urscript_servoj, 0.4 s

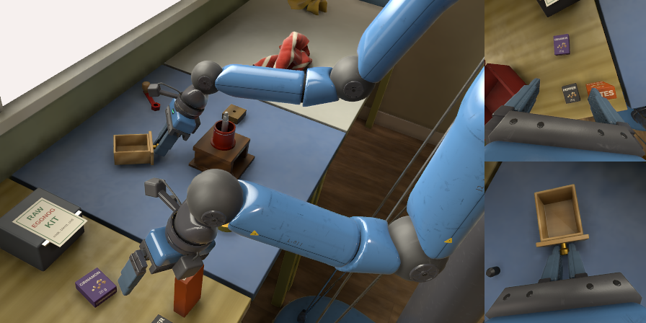R joints -3 15 71 11 -60 157, 618 -152 28, 43 18 -89, 39 -92 0, 16. L joints 14 -3 115 6 -91 121, 483 290 142, 37 -1 -93, -67 -69 -26, 94. Torso joints 803. Base. Camera 328 749 813, 7 -76 -65, -97 -19 11
servoj([-0.0518, 0.2594, 1.2394, 0.1852, -1.0472, 2.7387]) # right
rq_move(211) # right
servoj([0.2367, -0.0443, 2.0050, 0.0978, -1.5896, 2.1198]) # left
rq_move(0) # left
set_torso([0.803])
set_base([0.000, 0.000, 0.0000])

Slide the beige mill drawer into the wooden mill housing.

servoj([-0.0013, 0.2811, 1.2958, 0.3205, -1.1988, 2.4135]) # right
rq_move(255) # right
servoj([0.2369, -0.0437, 2.0038, 0.0980, -1.5893, 2.1196]) # left
